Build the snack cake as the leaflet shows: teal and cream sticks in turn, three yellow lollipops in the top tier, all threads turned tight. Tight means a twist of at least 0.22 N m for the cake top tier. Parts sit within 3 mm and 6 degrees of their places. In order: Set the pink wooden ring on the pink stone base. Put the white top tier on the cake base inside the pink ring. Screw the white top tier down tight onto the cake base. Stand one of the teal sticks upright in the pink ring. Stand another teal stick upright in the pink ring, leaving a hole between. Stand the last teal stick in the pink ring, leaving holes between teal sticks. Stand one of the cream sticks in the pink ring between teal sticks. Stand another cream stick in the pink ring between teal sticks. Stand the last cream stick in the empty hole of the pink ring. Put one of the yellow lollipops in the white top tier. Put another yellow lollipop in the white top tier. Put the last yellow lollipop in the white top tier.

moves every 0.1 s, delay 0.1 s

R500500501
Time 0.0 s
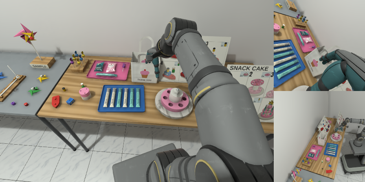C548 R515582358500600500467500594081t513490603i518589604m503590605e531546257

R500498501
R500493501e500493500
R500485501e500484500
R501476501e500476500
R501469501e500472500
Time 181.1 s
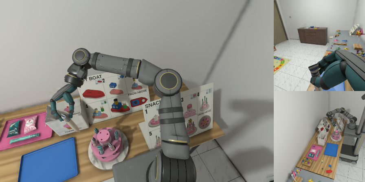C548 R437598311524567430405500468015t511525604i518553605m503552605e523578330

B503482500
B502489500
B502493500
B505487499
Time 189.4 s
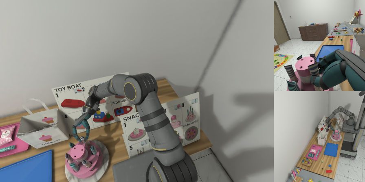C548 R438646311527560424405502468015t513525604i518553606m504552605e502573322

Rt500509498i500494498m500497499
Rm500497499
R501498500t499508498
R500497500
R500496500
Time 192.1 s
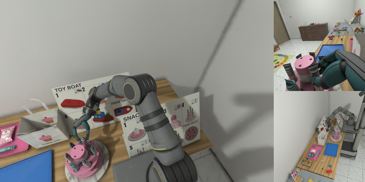C548 R438649311527560425405502468015t512525604i518553605m503552605e501574323

R501511501t500506498m500499500
R501510501
hold
hold
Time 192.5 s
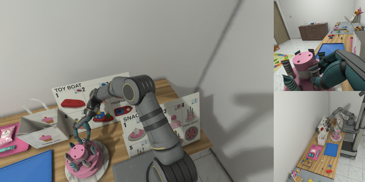C548 R438652311527560425405502468015t511525604i518553605m503553605e501576324

R500501500
hold
hold
hold
Rt500503500i500498500
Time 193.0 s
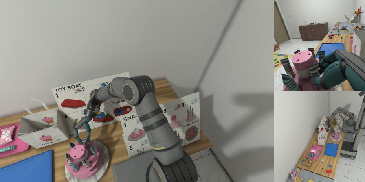C548 R438653311527560425405502468015t511525604i518553605m503553605e501577324

Rt500500501i500499500m500499500
Rt500499500i500501500m500501500
Rt500499500i500502500m500502500
Rt500498499i500503500m500503500
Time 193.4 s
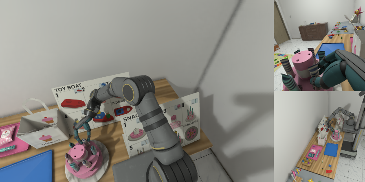C548 R438653311527560425405502468017t511524605i518554606m503553605e501577324

Rt500497500i500503500m500504500
Rt501497500i500504500m500505500
hold
hold
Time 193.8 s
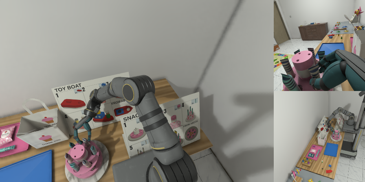C548 R438653311527560425405502468024t511521604i518558606m503558605e501577324

Rt501499500
R500492503
R499480507
R496468510506500499500t500497500i500503500m500502500
R494463510514499496500
